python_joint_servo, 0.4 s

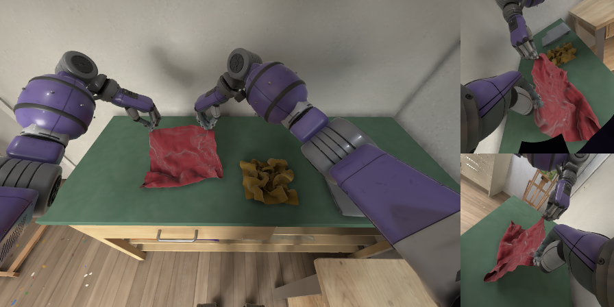R joints 74 4 -49 58 72 -78 -44, 535 69 344, 0 0 -100, 12 99 0, 0, tips 14 46 121, 16 58 125, 4 50 122, -13 51 122. L joints 62 34 -21 63 74 -95 -64, 535 272 338, -1 1 -100, -31 95 1, 0, tips 13 -56 118, 21 -50 123, 3 -55 124, -12 -51 122. Torso joints 533. Base. Head 0 49. Camera 89 0 718, 66 0 -75, 0 -100 0
right.servo_j([1.286, 0.078, -0.854, 1.016, 1.263, -1.363, -0.768])
right.gripper.move(0.000)
right.move_thumb(0.014, 0.046, 0.121)
right.move_index(0.016, 0.058, 0.125)
right.move_middle(0.004, 0.050, 0.122)
right.move_ring(-0.013, 0.051, 0.122)
left.servo_j([1.080, 0.593, -0.367, 1.092, 1.291, -1.656, -1.117])
left.gripper.move(0.000)
left.move_thumb(0.013, -0.056, 0.118)
left.move_index(0.021, -0.050, 0.123)
left.move_middle(0.003, -0.055, 0.124)
left.move_ring(-0.012, -0.051, 0.122)
torso.move(0.533)
base.move(0.000, 0.000, 0.000)
head.move(0.001, 0.851)

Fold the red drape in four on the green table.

right.servo_j([1.276, 0.098, -0.852, 1.077, 1.260, -1.373, -0.727])
right.move_thumb(0.019, 0.067, 0.110)
right.move_index(0.019, 0.038, 0.117)
right.move_middle(0.004, 0.048, 0.121)
right.move_ring(-0.013, 0.052, 0.122)
left.servo_j([1.054, 0.611, -0.344, 1.152, 1.304, -1.654, -1.072])
left.move_thumb(0.018, -0.068, 0.110)
left.move_index(0.020, -0.038, 0.117)
left.move_middle(0.005, -0.048, 0.121)
